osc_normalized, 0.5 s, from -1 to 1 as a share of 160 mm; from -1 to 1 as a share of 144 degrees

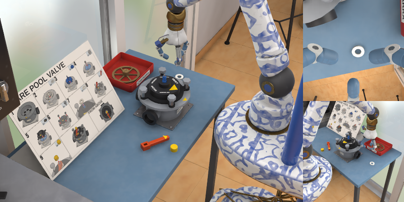R 487 -109 120, 0 0 -100, 68 -73 0, 46, tips 0 -30 132, 27 15 133, -27 15 133. Base. Camera -188 1262 1195, 38 -66 -64, -87 -49 0

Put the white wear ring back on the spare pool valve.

[-0.009, -0.191, -0.228, 0.001, 0.003, 0.409, 0.36, 0.000, 0.000, 0.000, 0.000, 0.000, 0.000, 0.000, 0.000, 0.000, 0.000, 0.000, 0.000]
